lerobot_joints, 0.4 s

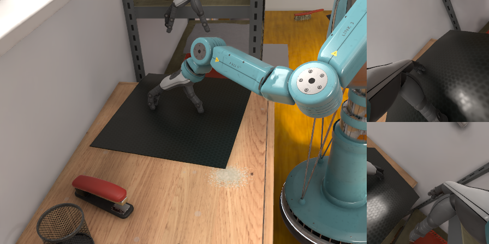R joints 87 5 -80 83 42 -88 75, 566 41 962, 0 0 -100, 100 0 0, 96, tips 15 -12 123, 21 106 124, 4 106 125. L joints 44 41 -46 96 33 -63 35, 569 247 810, 1 -1 -100, -99 11 -1, 96, tips 15 22 117, 21 -117 118, 4 -117 119. Torso joints 280. Camera 333 1090 1411, 20 -78 -60, -98 -20 -8
{"right_j1.pos": 87.4, "right_j2.pos": 4.6, "right_j3.pos": -79.9, "right_j4.pos": 83.3, "right_j5.pos": 41.9, "right_j6.pos": -88.3, "right_j7.pos": 74.9, "right_grip.pos": 100, "right_thumb_x.pos": 15.0, "right_thumb_y.pos": -12.0, "right_thumb_z.pos": 123.1, "right_index_x.pos": 21.2, "right_index_y.pos": 105.6, "right_index_z.pos": 124.3, "right_middle_x.pos": 4.0, "right_middle_y.pos": 106.3, "right_middle_z.pos": 125.3, "left_j1.pos": 44.5, "left_j2.pos": 41.5, "left_j3.pos": -45.7, "left_j4.pos": 95.8, "left_j5.pos": 32.8, "left_j6.pos": -63.1, "left_j7.pos": 35.0, "left_grip.pos": 100, "left_thumb_x.pos": 15.0, "left_thumb_y.pos": 22.4, "left_thumb_z.pos": 117.1, "left_index_x.pos": 21.1, "left_index_y.pos": -116.5, "left_index_z.pos": 118.0, "left_middle_x.pos": 4.0, "left_middle_y.pos": -117.0, "left_middle_z.pos": 119.1, "t1.pos": 280.4}

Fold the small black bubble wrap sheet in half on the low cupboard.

{"right_j1.pos": 87.4, "right_j2.pos": 4.6, "right_j3.pos": -79.9, "right_j4.pos": 83.2, "right_j5.pos": 42.0, "right_j6.pos": -88.3, "right_j7.pos": 74.9, "right_grip.pos": 100, "right_thumb_x.pos": 15.0, "right_thumb_y.pos": -12.0, "right_thumb_z.pos": 123.1, "right_index_x.pos": 21.2, "right_index_y.pos": 105.6, "right_index_z.pos": 124.3, "right_middle_x.pos": 4.0, "right_middle_y.pos": 106.3, "right_middle_z.pos": 125.3, "left_j1.pos": 44.3, "left_j2.pos": 41.5, "left_j3.pos": -45.7, "left_j4.pos": 95.8, "left_j5.pos": 32.6, "left_j6.pos": -63.0, "left_j7.pos": 35.0, "left_grip.pos": 100, "left_thumb_x.pos": 15.0, "left_thumb_y.pos": 23.1, "left_thumb_z.pos": 116.7, "left_index_x.pos": 21.1, "left_index_y.pos": -117.0, "left_index_z.pos": 117.7, "left_middle_x.pos": 3.9, "left_middle_y.pos": -116.8, "left_middle_z.pos": 119.3, "t1.pos": 280.3}
